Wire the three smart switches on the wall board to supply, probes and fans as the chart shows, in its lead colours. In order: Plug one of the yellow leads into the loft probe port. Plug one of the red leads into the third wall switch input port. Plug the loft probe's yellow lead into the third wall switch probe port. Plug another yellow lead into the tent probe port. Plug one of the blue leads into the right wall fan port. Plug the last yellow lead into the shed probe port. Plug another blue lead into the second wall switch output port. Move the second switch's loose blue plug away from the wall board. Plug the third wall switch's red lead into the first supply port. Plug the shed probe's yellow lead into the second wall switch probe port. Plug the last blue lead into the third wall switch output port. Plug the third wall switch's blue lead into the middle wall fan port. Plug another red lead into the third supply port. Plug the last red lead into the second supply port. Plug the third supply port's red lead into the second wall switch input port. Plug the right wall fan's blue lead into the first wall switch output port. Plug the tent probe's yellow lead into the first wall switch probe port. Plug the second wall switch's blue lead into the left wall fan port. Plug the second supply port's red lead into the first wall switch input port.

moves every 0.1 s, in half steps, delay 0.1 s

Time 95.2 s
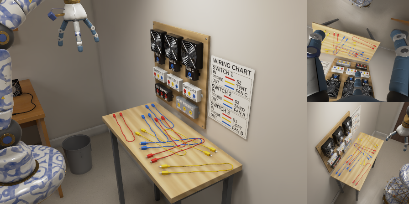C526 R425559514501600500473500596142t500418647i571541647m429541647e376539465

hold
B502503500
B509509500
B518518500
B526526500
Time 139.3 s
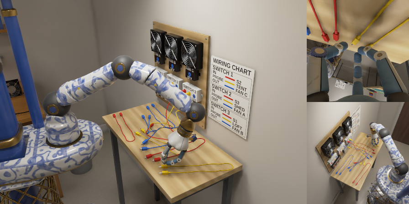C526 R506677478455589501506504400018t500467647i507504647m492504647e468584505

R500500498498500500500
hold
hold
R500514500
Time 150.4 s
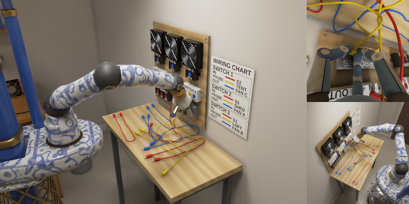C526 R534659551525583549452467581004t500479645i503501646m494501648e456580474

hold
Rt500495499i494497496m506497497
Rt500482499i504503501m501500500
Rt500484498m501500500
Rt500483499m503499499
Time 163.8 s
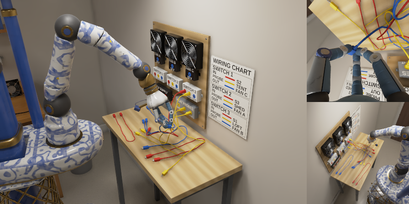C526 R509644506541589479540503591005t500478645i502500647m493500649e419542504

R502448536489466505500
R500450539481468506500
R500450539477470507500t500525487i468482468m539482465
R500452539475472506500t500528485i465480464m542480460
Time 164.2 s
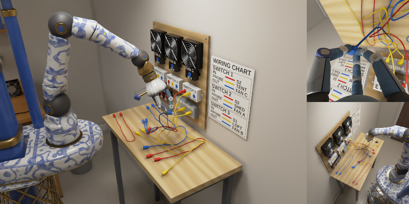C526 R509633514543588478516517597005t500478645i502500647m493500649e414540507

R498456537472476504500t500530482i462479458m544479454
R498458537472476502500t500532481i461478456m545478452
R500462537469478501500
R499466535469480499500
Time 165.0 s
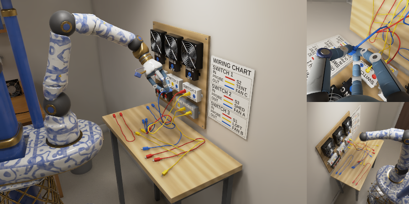C526 R509616530555572457486559580004t500479645i501501647m492500649e414541513

R505480534470478494500
R507486533472476492500
R509490533472476492500e519506504
R521494532474474493500
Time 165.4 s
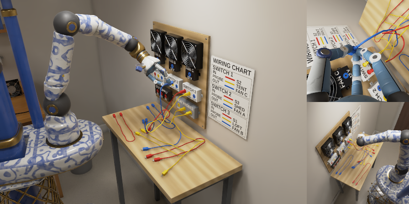C526 R511613537566558452477576561004t500479645i501501647m492500649e418542515

R533500532476474495500
R544504531477478497500
R552506530480482500500
R546506523486486501500
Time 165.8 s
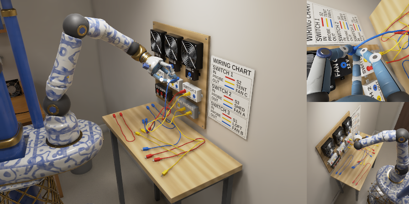C526 R521613544575549455470585543004t500479645i501501647m492500649e428546517

R534504515490490500500
R518502508
R507502503498498498500
hold
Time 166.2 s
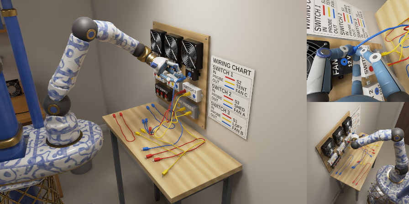C526 R525614546577547456468587537004t500479645i501501647m492500649e432548518

R498498498t500529484i464479460m544479456
Rt500523488i469482469m539482465
Rt500522489i470482472m538483468
R500498502
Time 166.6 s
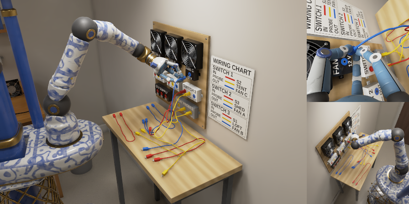C526 R525613546577546456468587537005t500478645i501501647m492500649e432548518

R503496516500504502500
R506494529499508504500
R511494530497508505500i470482471
R511496522498506502500
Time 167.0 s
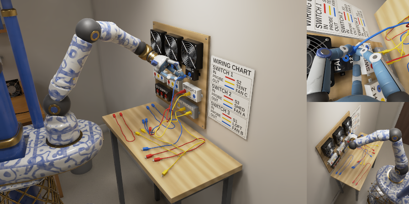C526 R526612551574548452468587537005t500478645i501501647m492500650e436551521

R511498512
R510500506
R507500505
R507500505t500525486i467480466m541481462
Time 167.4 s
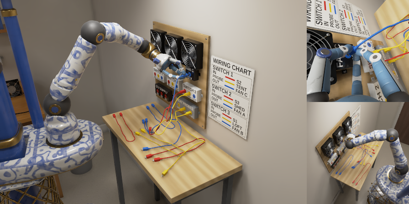C526 R528612553573548451468587538005t500478645i501501647m492500650e439552522

R507500505t500528484i464479461m543479457
R509500504t500531481i462478455m546478451
R509500504
R510502506
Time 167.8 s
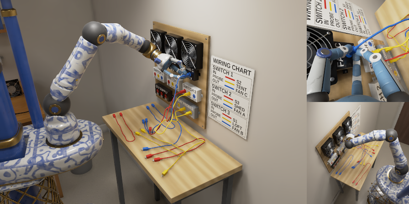C526 R530612554573548451468587538004t500479645i501501647m492501649e440553523

R512502508t500530482i462477456
R514500507
R516502509
R518504508
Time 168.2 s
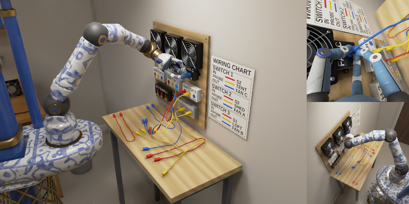C526 R531613555573548451468587538004t500479644i501501647m493501649e441555524

R514502507
hold
R507502505
R500502500e500500492
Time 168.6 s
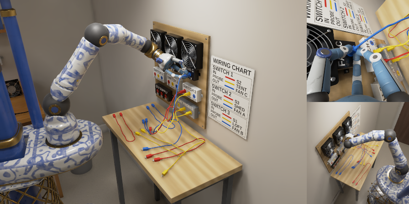C526 R531613555573548451469587538004t500479645i502501647m493501649e442555524

R498500498e500498492
R498498498m545478451
hold
hold
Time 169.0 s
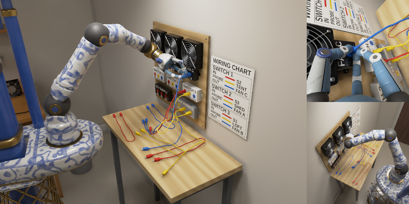C526 R531613554573548451468587538004t500479645i501501647m492501649e441554523

Rt500499498i486491487m521491485
Rt500482499i506503500m499504499
Rt500484498
Rt500482498m501504498
Rt500496501
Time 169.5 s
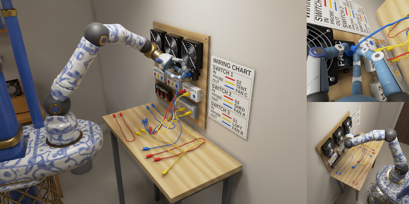C526 R531612554573548451468587538019t500464643i506503647m491503649e441554523

Rt500503503
Rt500507503
Rt500505502
hold
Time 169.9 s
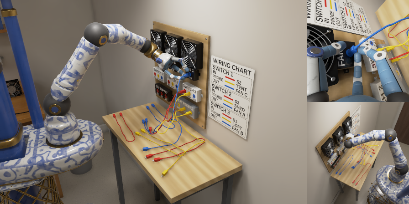C526 R531612554573548451468587538019t500465646i507504647m493504647e441554523

hold
hold
R482492504
R463486510
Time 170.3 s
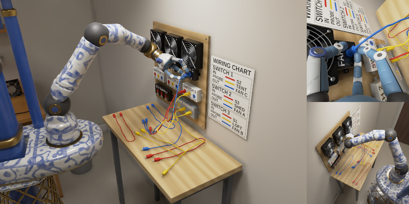C526 R530612555573548451468587538018t500466646i507504647m493504647e440554523

R442480517
R427476520503496503500
R422480517510484508500
R423490511517474511500
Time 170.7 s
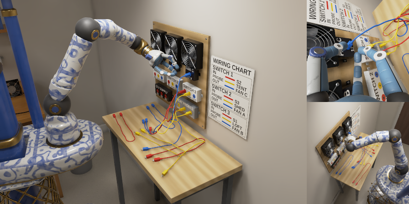C526 R515608559575551457464585539018t500466646i507504647m493504647e428546521

R429504505517472513500
R442514505516474515500
R466510503510484510500
R488502501505494503500
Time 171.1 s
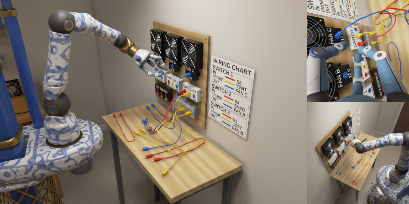C526 R503610560576560477451578539018t500466646i507504647m493504647e409540516

hold
R502500500500500502500
hold
hold
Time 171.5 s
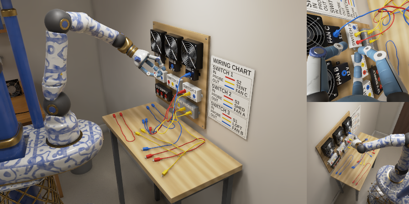C526 R503610560576561478450577539018t500466646i507504647m493504647e408539516

hold
R501510496499498504500
R503538487493496514500
R507572476488490527500e550510485
R505604468487482542500e570518474
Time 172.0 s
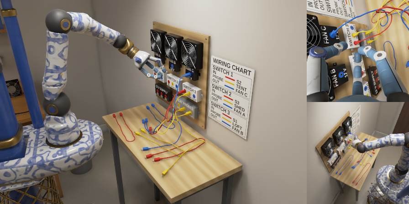C526 R503616558572566477443574535018t500466646i507504647m493504647e414540515

R495630458487474554500e586528461
R480646455491468561500e593538447
R464650459500462566500e596550432
R450642468512456565500e593562412
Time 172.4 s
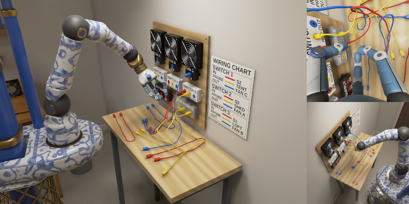C526 R500646549543588482412546514018t500466646i507504647m493504647e434549504

R440624478523452560500
R437602491534452552500
R440576505541456540500
R448550513547462529500e528586396
